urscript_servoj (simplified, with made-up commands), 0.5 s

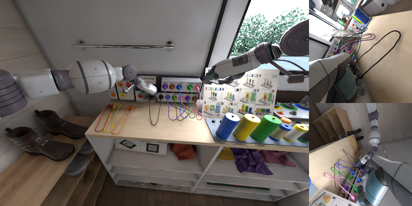R joints 147 75 -95 120 102 -49 -54, 708 -279 253, 64 -6 -77, 9 100 -1, 14, tips 24 34 133, 26 82 136, 9 54 93. L joints 129 35 -100 84 112 -42 -64, 887 28 47, 41 -4 -91, 9 100 0, 0, tips 25 -44 132, 28 -72 135, 9 -56 78. Torso joints 288. Base. Head 0 35. Camera 263 0 454, 81 0 -58, 0 -100 0
right: servoj([2.5685, 1.3125, -1.6635, 2.0873, 1.7740, -0.8557, -0.9345])
right: rq_move(226)
right: set_thumb([0.024, 0.034, 0.133])
right: set_index([0.026, 0.082, 0.136])
right: set_middle([0.009, 0.054, 0.093])
left: servoj([2.2512, 0.6095, -1.7394, 1.4681, 1.9517, -0.7300, -1.1142])
left: rq_move(255)
left: set_thumb([0.025, -0.044, 0.132])
left: set_index([0.028, -0.072, 0.135])
left: set_middle([0.009, -0.056, 0.078])
set_torso([0.288])
set_base([0.000, 0.000, 0.0000])
set_head([-0.0017, 0.6194])

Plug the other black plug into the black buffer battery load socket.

right: servoj([2.5673, 1.3116, -1.6641, 2.0855, 1.7744, -0.8549, -0.9357])
right: rq_move(225)
right: set_thumb([0.024, 0.033, 0.133])
left: servoj([2.2546, 0.5865, -1.7379, 1.4247, 1.9752, -0.7670, -1.0716])
left: rq_move(254)
left: set_thumb([0.028, -0.070, 0.117])
left: set_index([0.033, -0.046, 0.118])
set_base([0.000, 0.000, -0.0001])
